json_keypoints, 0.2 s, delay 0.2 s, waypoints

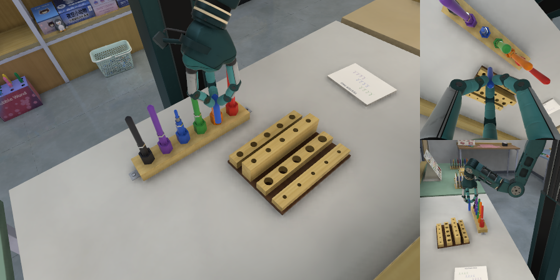R 389 -187 173, 0 0 -100, -5 100 0, 8, tips 0 -12 152, 12 7 152, -11 6 152. Camera 746 -411 546, -56 31 -77, 59 80 -11
{"arm": {"points": [388.3, -187.6, 292.5, 389.6, -201.4, 172.5, 388.1, -173.1, 172.6], "thumb": [0.0, -11.6, 152.2], "index": [11.8, 6.8, 152.0], "middle": [-10.6, 6.1, 152.3]}}

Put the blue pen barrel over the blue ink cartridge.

{"arm": {"points": [343.4, -227.2, 322.8, 346.4, -236.8, 202.8, 340.3, -217.8, 202.8], "thumb": [0.0, 0.6, 145.8], "index": [-4.3, -1.6, 142.8], "middle": [5.5, -3.4, 142.1]}}
